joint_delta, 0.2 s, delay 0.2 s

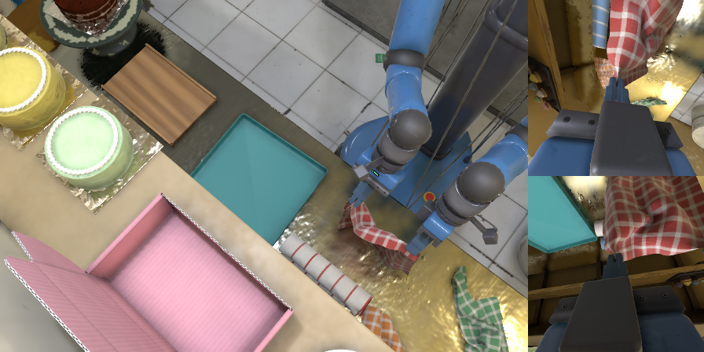R joints -31 18 112 -16 -102 -156, 549 -1 1091, 52 0 -85, 0 100 0, 2. L joints -9 10 123 -5 -102 -83, 550 158 1091, 53 0 -85, -85 0 -53, 2. Torso joints 776. Base. Camera 863 78 2078, -20 -26 -94, -69 73 -5

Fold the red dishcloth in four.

R502498504500506493499 L502501501501498498499 B500500500
